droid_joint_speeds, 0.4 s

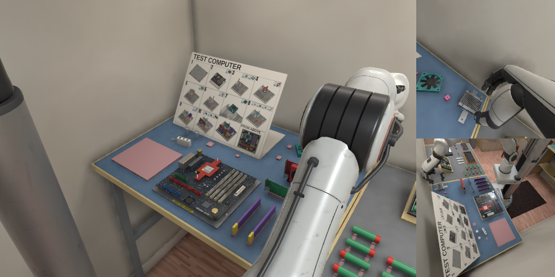R joints -17 38 73 -7 36 -12, 805 248 83, 2 1 -100, 95 31 2, 63, tips 22 23 177, 34 110 178, 10 105 178, -14 57 94, -30 56 85. Torso joints 406. Base. Camera -49 -97 667, 49 67 -56, 79 -61 -4

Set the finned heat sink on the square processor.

[0.00, 0.01, 0.00, 0.00, -0.01, 0.00, 0.50, 0.000, 0.000, 0.000, 0.000, 0.000, 0.000, -0.001, 0.007, -0.001, 0.000, 0.000, 0.000, 0.000, 0.000, 0.000, 0.000, 0.000, 0.000, 0.000]
